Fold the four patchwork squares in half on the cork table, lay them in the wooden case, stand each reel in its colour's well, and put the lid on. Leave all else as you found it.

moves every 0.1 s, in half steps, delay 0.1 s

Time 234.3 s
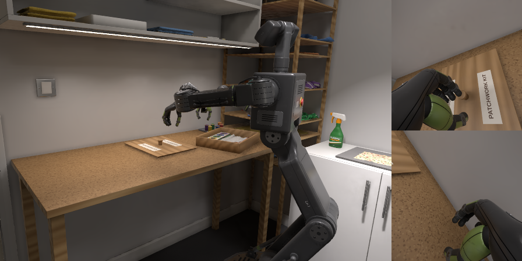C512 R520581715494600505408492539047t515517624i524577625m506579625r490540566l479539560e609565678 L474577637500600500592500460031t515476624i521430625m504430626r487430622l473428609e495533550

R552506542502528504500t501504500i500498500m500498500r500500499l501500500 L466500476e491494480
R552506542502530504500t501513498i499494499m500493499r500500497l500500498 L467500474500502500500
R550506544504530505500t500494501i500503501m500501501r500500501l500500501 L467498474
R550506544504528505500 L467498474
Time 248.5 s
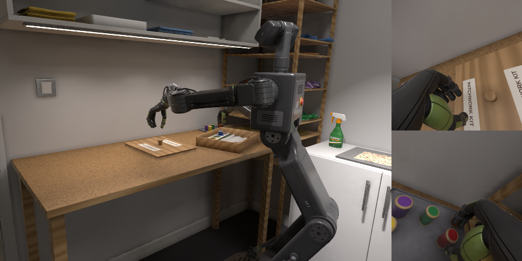C512 R553598757494599516465483592041t514519624i524575625m507575625r490540566l478539560e614575671 L456578626500600500591500459031t515476624i521430625m504430626r487430622l473428609e491533538

hold
hold
hold
Rt501506500i500496500m500495500
hold
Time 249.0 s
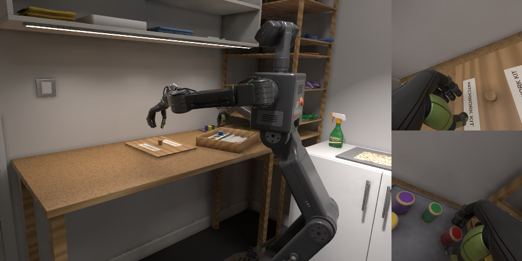C512 R553600757493598516465483592041t514519624i524575625m507574625r490540566l478539560e614576670 L456578626501600500591500459031t515476624i521430625m504430626r487430622l473428609e491533538

Rt500506500m500495500
Rt500505500i500496500m500495500
Rt500504500m500495500
Rt500504500i500496500m500495500
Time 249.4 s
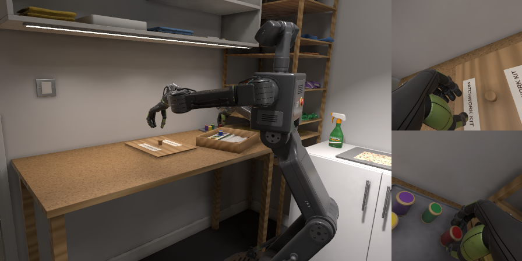C512 R553600757493598516465483592028t515526625i524570625m506568625r490540566l478539560e614576670 L456578626501600500591500459031t515476624i521430625m504430626r487430622l473428609e491533538

Rt500499500i500496501m499500500
Rm500501500
Rt500502499i499500500m500499499
Rt501509498i499499499m500496499r500500499
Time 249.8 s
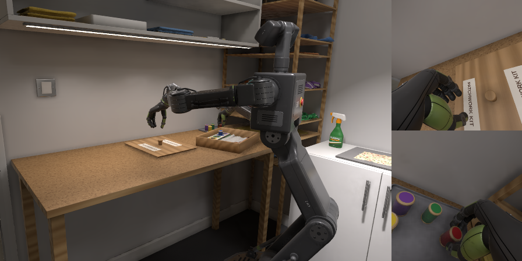C512 R553600757493598516465483592027t515525625i524566626m506568626r490540566l478539560e614576670 L456578626501600500591500459031t515476624i521430625m504430626r487430622l473428609e491533538

Rt501513497i499497498m500493498r500500497l501500497
Rt501510498m500495499
Rt500510498i500495499m500494498r500500497
Rr500500497l501501497
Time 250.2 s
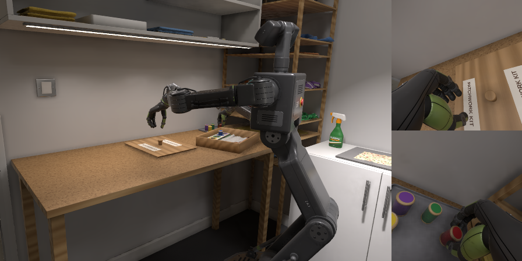C512 R553600757493598516465483592024t515528624i523567625m506566625r490540563l479539557e614576670 L456578626501600500591500459031t515476624i521430625m504430626r487430622l473428609e491533538

Rt500511497
Rr500500497
Rm500494498r500500497l500500498
R499494497t501512497m500493498l500500498
